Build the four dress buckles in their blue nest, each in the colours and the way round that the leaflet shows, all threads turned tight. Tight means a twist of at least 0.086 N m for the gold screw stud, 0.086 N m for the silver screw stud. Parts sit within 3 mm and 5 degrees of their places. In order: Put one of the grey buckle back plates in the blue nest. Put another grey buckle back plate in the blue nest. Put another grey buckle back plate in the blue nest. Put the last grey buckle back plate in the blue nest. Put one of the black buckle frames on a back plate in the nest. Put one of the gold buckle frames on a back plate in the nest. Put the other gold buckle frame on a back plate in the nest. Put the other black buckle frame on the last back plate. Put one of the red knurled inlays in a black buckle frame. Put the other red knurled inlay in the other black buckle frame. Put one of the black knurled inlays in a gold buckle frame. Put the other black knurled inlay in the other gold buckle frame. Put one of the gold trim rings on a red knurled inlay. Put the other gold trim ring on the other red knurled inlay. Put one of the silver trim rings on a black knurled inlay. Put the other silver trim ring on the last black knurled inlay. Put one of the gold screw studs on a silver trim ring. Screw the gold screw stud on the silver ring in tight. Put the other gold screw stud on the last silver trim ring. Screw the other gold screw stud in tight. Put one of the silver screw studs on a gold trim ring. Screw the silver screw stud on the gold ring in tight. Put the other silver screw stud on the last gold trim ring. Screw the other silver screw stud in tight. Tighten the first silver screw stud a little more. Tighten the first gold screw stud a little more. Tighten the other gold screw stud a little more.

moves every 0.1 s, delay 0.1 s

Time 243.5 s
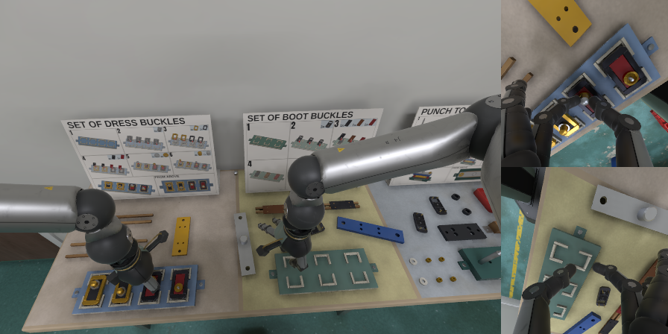C549 R526659310500600500449500586024t500478645i523602629m500520646r477598633e592557317 L434668295500600500574500432011t500515646i523411639m500487647r477411639e373556282 E497549

L501500499500462500500t500501500m500499500
L501499499500451500500t500501500m500499500
L500499499501445499500t500503500m500497500e500504497
L500499499501444499500t500504500i500496497m500495500r500496497
L501499498500444500500i500491494m500496499r500491494
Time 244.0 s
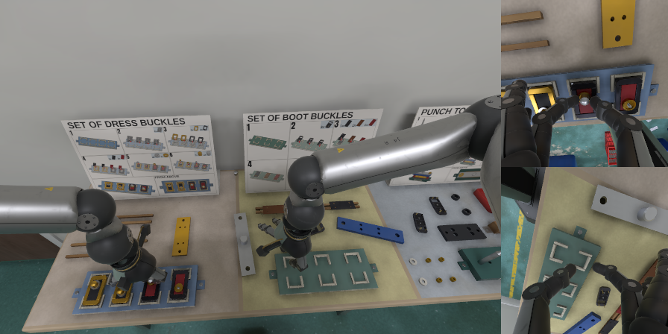C549 R526660310500600500449500586024t500478645i523602629m500520646r477598633e592557317 L434669295500600500600500499015t500518646i523411639m500485647r477411639e372558281 E497549

L501500498500444500500t500502499i500490492m500498499r500490493
L501500499500444500500t500500499i500492493r500492494e500504500
L501499499500444499500i500496496r500495496
L501499499501445499500i500495496
L501499499501444500500r500498498e500502501
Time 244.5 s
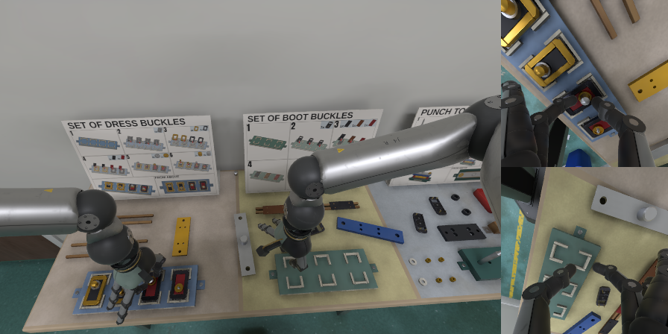C549 R526660310500600500449500586024t500478645i523602629m500520646r477598633e592558317 L434669295500600500551500586021t500520645i523403634m500481646r477400631e371561279 E497549

L501499499500444500500
L501499500500444500500i500497497r500499499
L501500499500444499500r500497497
L501499499500445499500i500498498e500502499
L501499499500444499500i500496497
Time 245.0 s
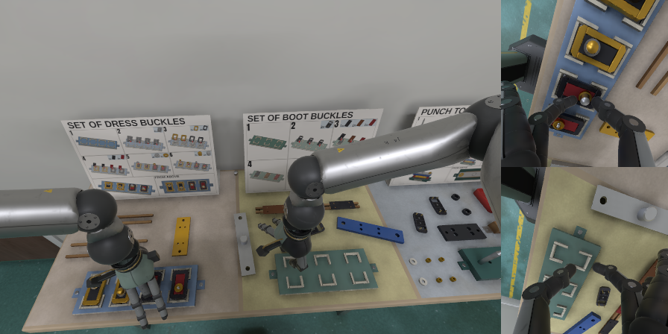C549 R526660310500600500449500586024t500478645i523602629m500520646r477598633e592557317 L434669295500600500451500587021t500520645i523400631m500481646r477400631e371563278 E497549

L501499500500444500500
L500500500500444500500i500498498
L501499500500444500500e500504500
L501499499500444499500
L501499499501444499500e499502498
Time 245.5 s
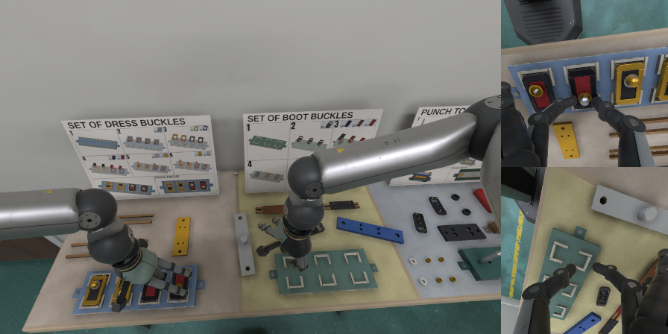C549 R526660310500600500449500586024t500478645i523602629m500520646r477598633e592557317 L434669295500600499400500502021t500520645i523397629m500481646r477400631e371565278 E497549

L500499499501445500500
L500499499500444500500
L500500499500444499500
L500500500500446499500e500500499
L500499499500456500500
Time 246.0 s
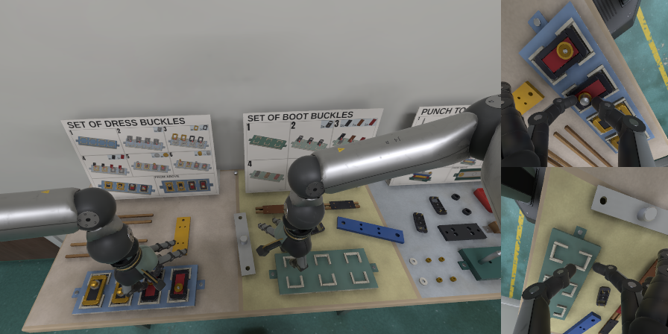C549 R526659310500600500449500586024t500478645i523602629m500520646r477598633e592557317 L434668295500600500448500414021t500520645i523397629m500481646r477400631e370566276 E497549

L501499500500469500500
L501499499500483500500
L500499499
hold
hold
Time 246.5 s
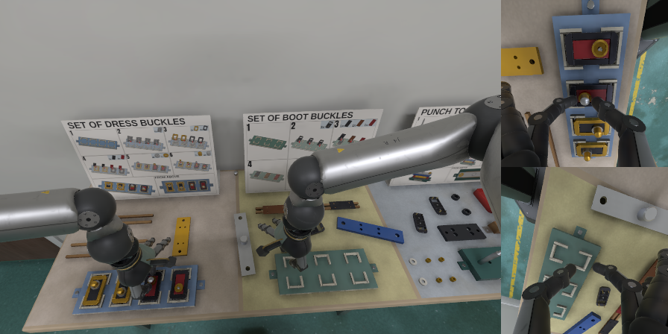C549 R526660310500600500449500586024t500478645i523602629m500520646r477598633e592558317 L434669295500600499496499400021t500520645i523397629m500481646r477400631e370567276 E497549

L501499499501502500500t500499500m500501500r500498498
L501499500500503500500t500495500m500504500
L501499500500502500500
Lt500495500m500504500
Lt500501500m500504500
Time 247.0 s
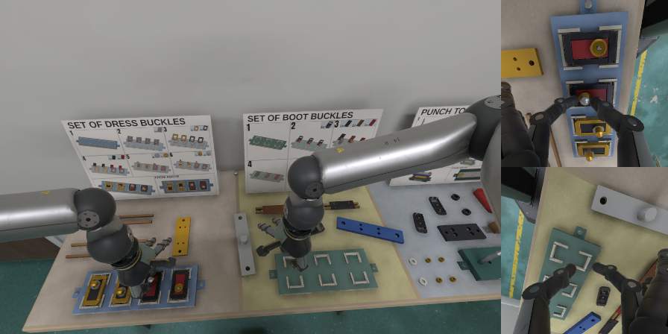C549 R526660310500600500449500586024t500478645i523602629m500520646r477598633e592558317 L434669295500600500493500400016t500517645i523397629m500484646r477400632e370567276 E497549

Lt500501500m500504500
Lm500504500
L501499499500502500500t500497499i500501501m500502499
L501499499500512500500t500495498i500505504m500505498r500500499
L501500498500524500500i500506505m500504498r500502502
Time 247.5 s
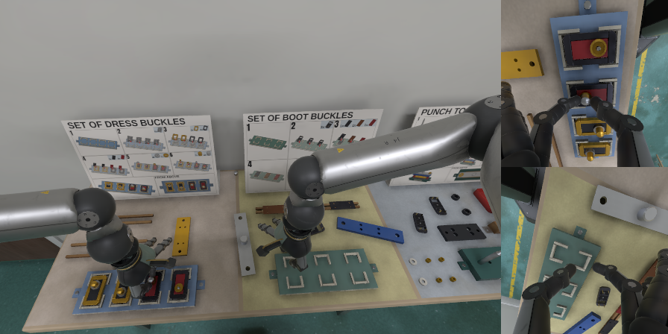C549 R526660310500600500449500586024t500478645i523602629m500520646r477598633e592558317 L434669295500600500490500401012t500517645i523398629m500487647r477400632e370567276 E497549

L501500499500538501500t500495499i500506505m500505498r500502502
L501499499500549501500i500506505r500501501e502496505
L501499499500554501500i500506505r500501501
L501499499500556501500r500502501
L501499499500555500500i500502501
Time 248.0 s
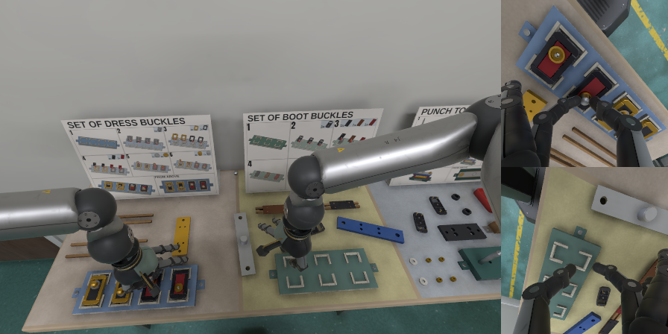C549 R526659310500600500449500586024t500478645i523602629m500520646r477598633e592557317 L435668295500600500420500439011t500516645i523406637m500487646r477404635e370565277 E497549

L501499498500555500500i500498499e502494503
L500499498500555501500i500498498r500504503
L501499499500556501500i500501501r500505504
L501500499499556501500
L501499499500555501500r500501501e502496504
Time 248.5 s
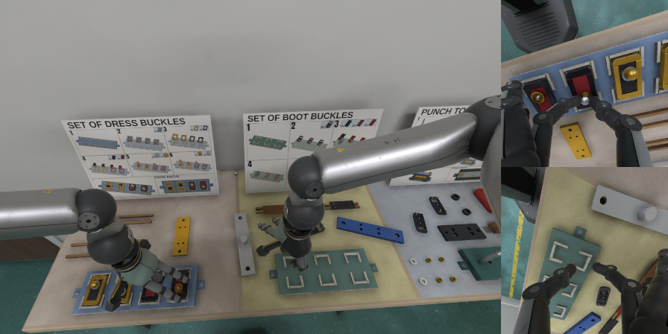C549 R526660310500600500449500586024t500478645i523602629m500520646r477598633e592557317 L435669295500600500407500537011t500516645i523407637m500487646r477409638e371564278 E497549

L500499499500555501500i500498499r500498499
L500499499500555501500r500497497
L500499499500556500500e501494502
L500499499500555500500
L500499499500555501500
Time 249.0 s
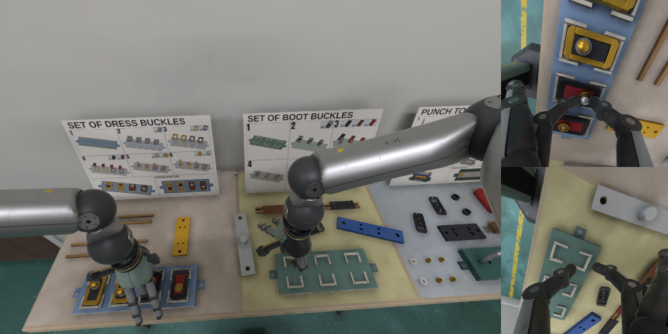C549 R526660310500600500449500586024t500478645i523602629m500520646r477598633e592557317 L434669295500600500484500599011t500516645i523407637m500487646r477410639e371562279 E497549

L500500499500556501500
L500499499500556501500
L500499499500556501500e502494504
L500499499500555500500
L501499500500556500500
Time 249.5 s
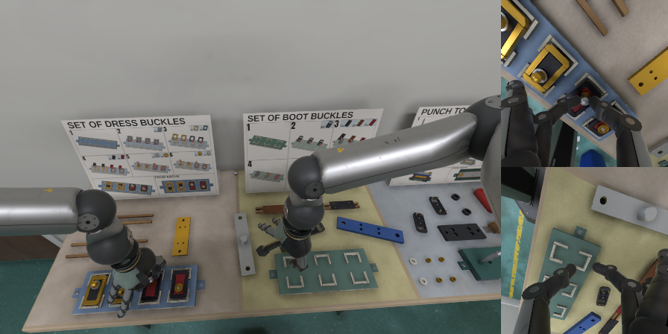C549 R526659310500600500449500586024t500478645i523602629m500520646r477598633e592557317 L434669295500600500577500563011t500516645i523407637m500487646r477411640e372560280 E497549

L501499500500555501500e502496504
L500499500500555501500
L501500500500556501500e503495505
L501500499500553500500
L501499499500544500500
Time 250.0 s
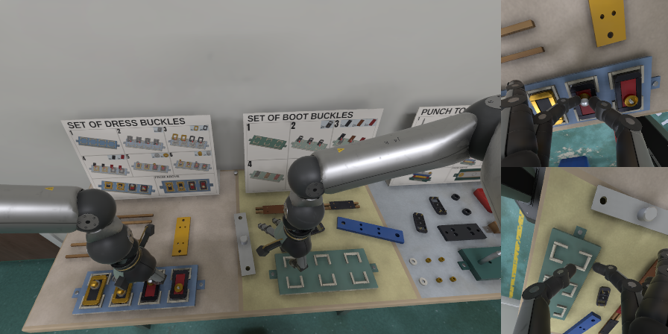C549 R526659310500600500449500586024t500478645i523602629m500520646r477598633e592557317 L434669295500600500594500466011t500516645i523407637m500487646r477411640e373557281 E497549

L500499498500531500500
L500499498500517501500
Lt500497499m500504499r500494496
Li500497498
L500500499r500494496
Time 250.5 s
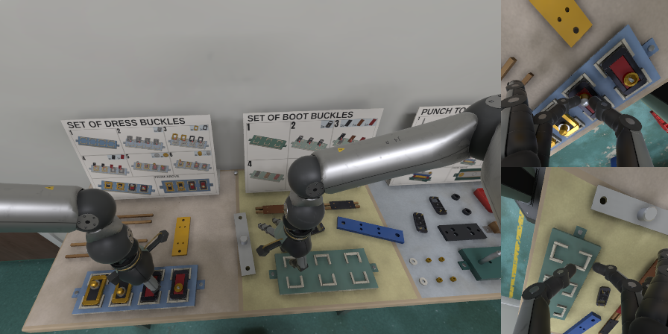C549 R526659310500600500449500586024t500478645i523602629m500520646r477598633e592557317 L434668295500600500574500433011t500516645i523407637m500487646r477409639e373556282 E497549

hold
hold
L500498499t500499499m500502499r500499499
Lt500499500i500501501m500500501r500501500
L500498499t500501500m500499500
R502499500 L501496499r500499499
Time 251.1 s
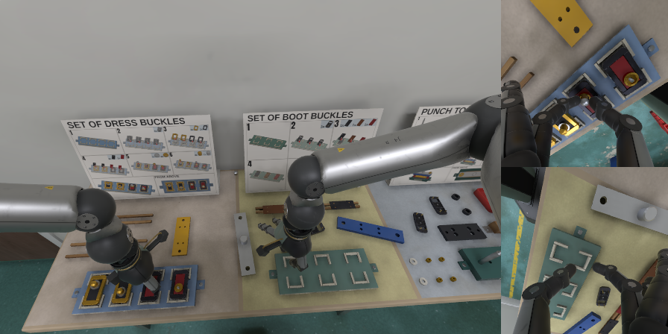C549 R526659310500600500449500586024t500478645i523602629m500520646r477598633e592557317 L434668295500600500574500433012t500516645i523405635m500486647r477408638e373556282 E497549

R508499504500503500500 L501485500500498500500t500501500m500499499e499489501
R514498507500505500500 L503476501500493500500t500502500m500498500
R512498505 L508479504500478500500t500505500i500496497m500494500r500495496
L513488508500464499500t500505500i500495496r500489492
R501500500 L514495511500457499500i500495496
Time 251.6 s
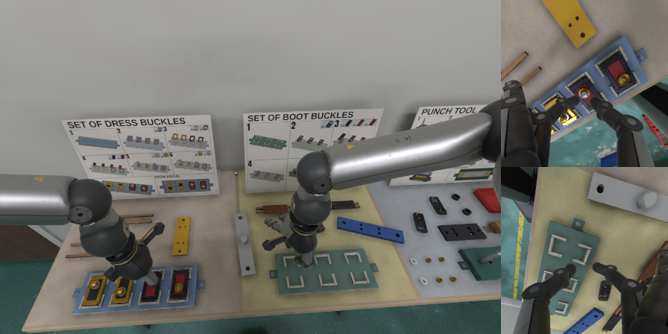C549 R530659312500600500453500588024t500478645i523602629m500520646r477598633e596557315 L435661296500600500584500445017t500518645i523405636m500484647r477411640e373552282 E497549

Re498501500 L515499512500454500500i500496496m500498500r500492494e515501517
L515500511500453500500i500496496e516501518
L515499511500453500500r500496497e513503515
L515499510500453499500r500496496e512504512
L515499511501454499500
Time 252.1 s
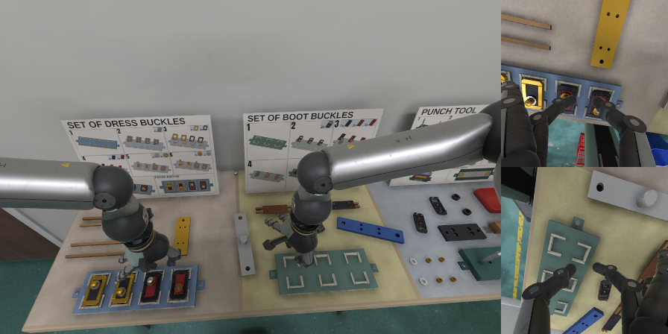C549 R530659312500600500453500588024t500478645i523602629m500520646r477598633e596557315 L443660302500600500596500527024t500522645i523402633m500480647r477402633e380553290 E497549

R500499499 L514500511501454500500r500496496
L515500511500453500500r500496496
L515500511500453499500r500496496
L514499511500453499500e513503510
L514499511500453500500
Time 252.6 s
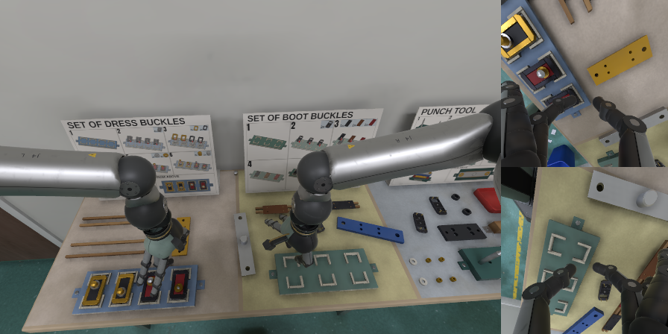C549 R530659312500600500453500588024t500478645i523602629m500520646r477598633e596557315 L451660309500600500542500591024t500522645i523402633m500480647r477402633e386556295 E497549

L515499511500453500500
L515499510500454500500r500496496
L515499511501453500500e515498511
L514500511501454499500e517494511
L514499511500454499500
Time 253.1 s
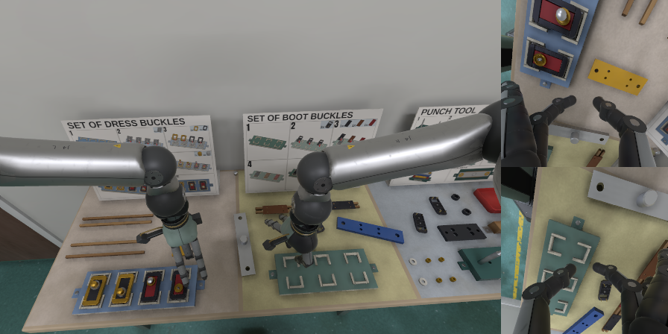C549 R530659312500600500453500588024t500478645i523602629m500520646r477598633e596557315 L459660315500600500456500590024t500522645i523402633m500480647r477402633e394558301 E497549

L514499511500453500500r500496496
L514500510500453500500e516502509
L515500511500454499500e516495509
L515499511501453499500
L514499510500454500500r500496496
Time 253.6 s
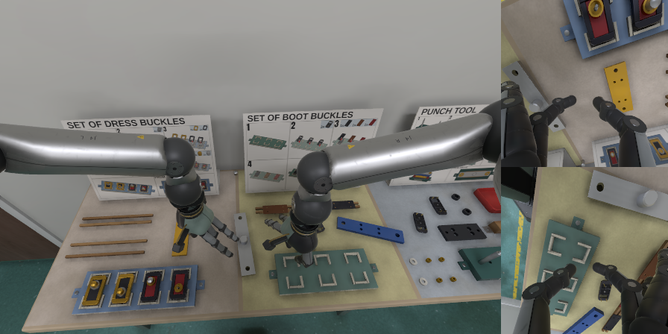C549 R530659312500600500453500588024t500478645i523602629m500520646r477598633e596557315 L466660322500600499403500525024t500522645i523402633m500480647r477403634e402558306 E497549

L513500510500454500500e515499507
L514499511500453499500e518498508
L514499512501453500500e516505506
L514499510500454500500r500496497e516501506
L514500510500454499500e516498506
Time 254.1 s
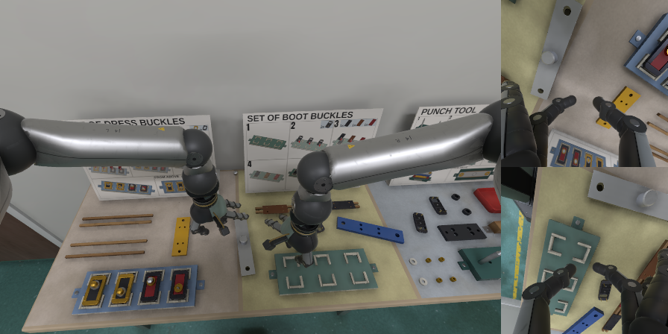C549 R530659312500600500453500588024t500478645i523602629m500520646r477598633e596557315 L474660329500600500419500441024t500522645i523402633m500480647r477403634e409559309 E497549

L514499511501454499500e515503505
L513500513501456500500r500496496
L510506523500466500500
L506511534500478500500r500496497
L502514538501490499500r500498498
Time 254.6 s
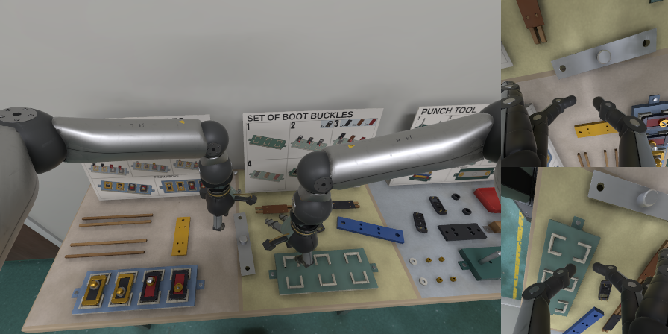C549 R530659312500600500453500588024t500478645i523602629m500520646r477598633e596557315 L481661337500600499485499401024t500522645i523402633m500480647r477401632e418562312 E497549

L500514535501497499500r500496497
L499511529r500498498
L499508523r500499499
L499504513
Lr500498498
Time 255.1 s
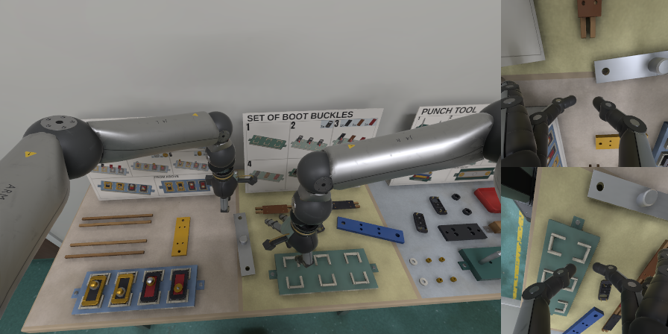C549 R530659312500600500453500588024t500478645i523602629m500520646r477598633e596557314 L481668355501600499495499400024t500522645i523402633m500480647r477399630e428566313 E497549

hold
hold
hold
hold
L499500499
hold
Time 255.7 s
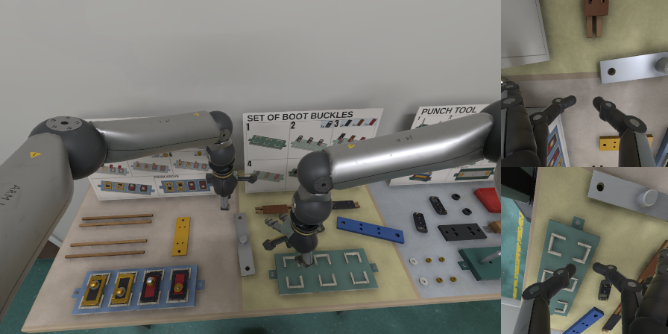C549 R530659312500600500453500588024t500478645i523602629m500520646r477598633e596557315 L481669356501600500494500400024t500522645i523402633m500480647r477399631e429566314 E497549

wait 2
Lt500504500i500499499m500497500r500499499
Lt500504501m500497501
Lt500504501m500497501
Lt500504501i500499499m500497501r500499499
Lt500504501m500497501
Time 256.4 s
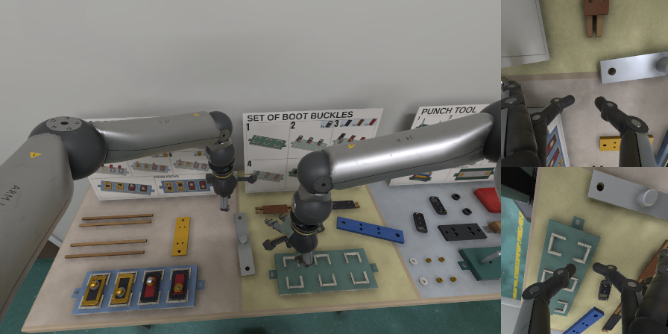C549 R530659312500600500453500588024t500478645i523602629m500520646r477598633e596557315 L481669356501600500494500400032t500526646i523404635m500477647r477400632e429566314 E497549

Lt500504501i500499499m500497501r500499499
Lt500504501i500499499m500497501r500499499
Lt500504501i500499499m500497501
Lt500504501i500499499m500497501r500499499
Lt500504500i500499499m500497500r500499499
Lt500504500i500499499m500497500
Lt500504500i500499499m500497500r500499499
Lt500504501m500496501
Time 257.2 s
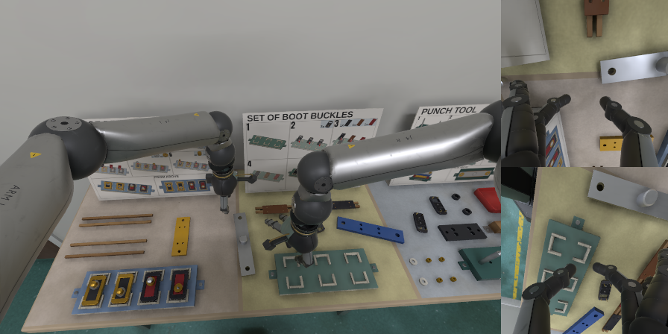C549 R530659312500600500453500588024t500478645i523602629m500520646r477598633e596557315 L481669356501600500494500400046t500534647i523410639m500470649r477404635e429566314 E497549

Lt500514501i500496497m500487501r500497498
Lt500535497i500491494m500467498r500495496
Lt500554485i500489491m500444487r500494494
Lt500553478i500488489m500450485r500495495
Lt500539479i500492493m500465484
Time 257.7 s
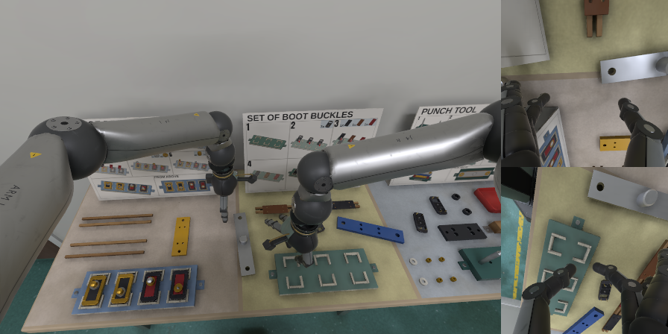C549 R530659312500600500453500588024t500478645i523602629m500520646r477598633e596557315 L481669356501600500494500400126t500573644i523404634m500427645r477401632e429566314 E497549

Lt500522485m500479486
Lt500510492m500488491
hold
Lt500505495
hold
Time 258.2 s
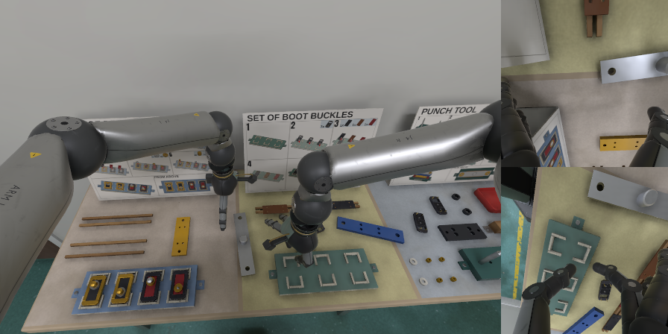C549 R530659312500600500453500588024t500478645i523602629m500520646r477598633e596557315 L481669356501600500494500400126t500600627i523397629m500399630r477402633e429566314 E497549

L501500503
L503503511
L503506517e525502503
L502506518
L500505519
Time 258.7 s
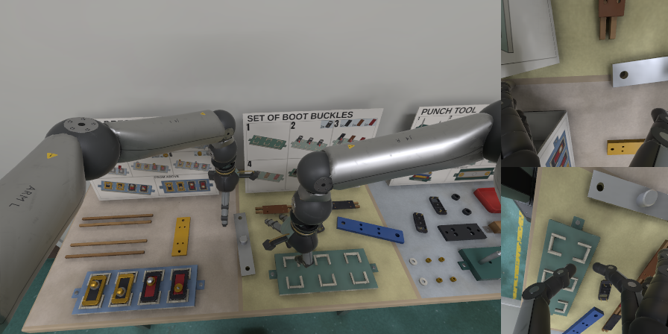C549 R530659312500600500453500588024t500478645i523602629m500520646r477598633e596557315 L482671362501600500494500400126t500602625i523397629m500399630r477402633e434567314 E497549

L498506518
L497506516
L498506515
L498503510
L499500504
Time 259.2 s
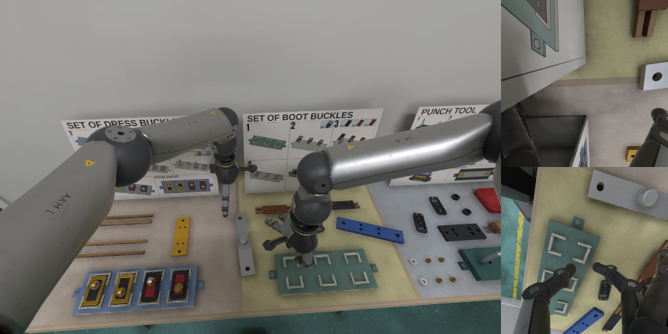C549 R530659312500600500453500588024t500478645i523602629m500520646r477598633e596557314 L482675372501600500494500400126t500602625i523397629m500399630r477402633e446570314 E497549

hold
hold
hold
hold
hold
L499499497
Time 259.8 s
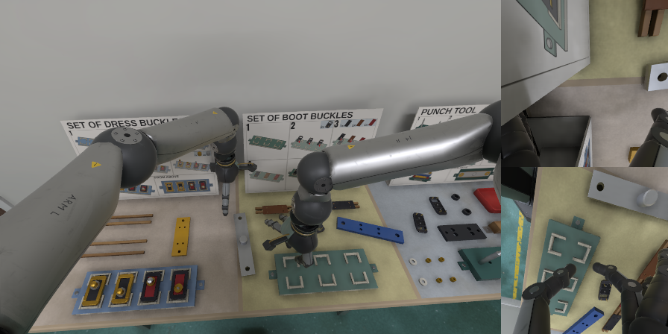C549 R529659312500600500453500588024t500478645i523602629m500520646r477598633e596557314 L482675373501600500494500400126t500602625i523397629m500399630r477402633e448571313 E497549

hold
L499498497
hold
hold
L499504498
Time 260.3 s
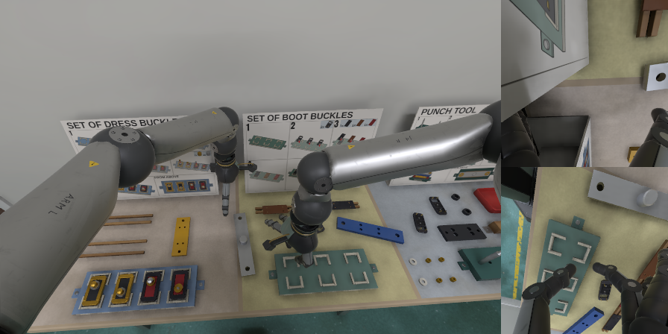C549 R529659312500600500453500588024t500478645i523602629m500520646r477598633e596557315 L482675372501600500494500400126t500602625i523397629m500399630r477402633e448571313 E497549

L499508498
L499510498
L499508498
L499504498
hold
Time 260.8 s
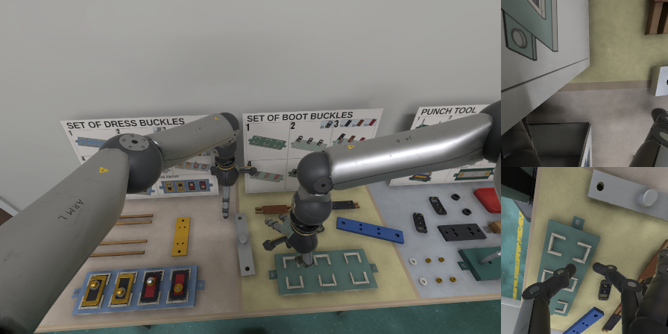C549 R529659312500600500453500588024t500478645i523602629m500520646r477598633e596557314 L482679372501600500494500400126t500602625i523397629m500399630r477402633e450574312 E497549

hold
L499499494
L500499489
L500499486
L500499484
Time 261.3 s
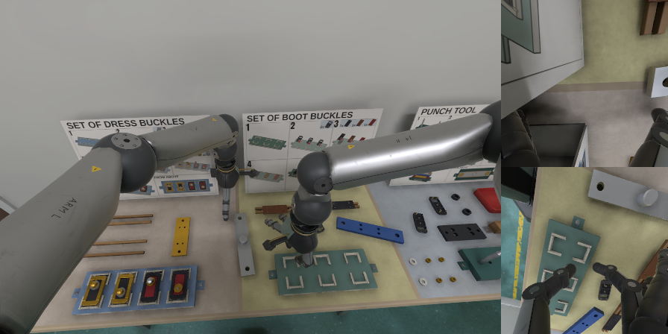C549 R529659312500600500453500588024t500478645i523602629m500520646r477598633e596557314 L482679370501600500494500400126t500602625i523397629m500399630r477402633e447574313 E497549

L500499481
L500499479
L501498478
L501499478
L501499477e489498501
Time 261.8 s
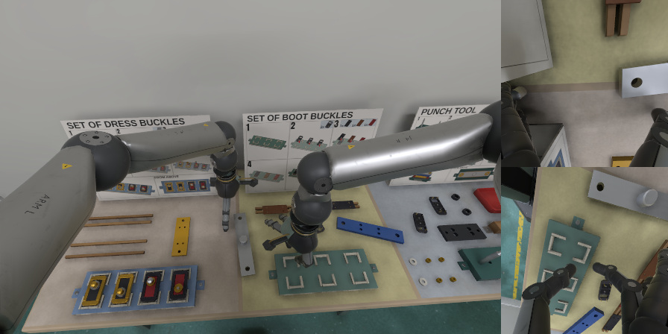C549 R530659312500600500453500588024t500478645i523602629m500520646r477598633e596557314 L483679360501600500494500400126t500602625i523397629m500399630r477402633e436573313 E497549

L501500478
L501499478i500501500
L501499478
L501499479
L501500482
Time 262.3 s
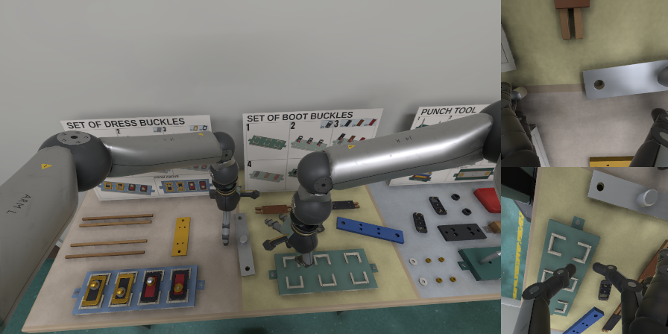C549 R530659312500600500453500588024t500478645i523602629m500520646r477598633e596557315 L484679348501600500494500400126t500602625i523398629m500399629r477402633e429572312 E497549

L500500488
hold
hold
hold
hold
